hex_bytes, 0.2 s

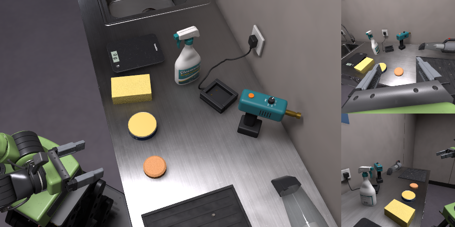R -223 866 419, 79 33 52, 57 -10 -81, 94. Camera 2091, -1 84 54, 100 1 0

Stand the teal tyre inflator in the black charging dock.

7C181CA477F07FA815000
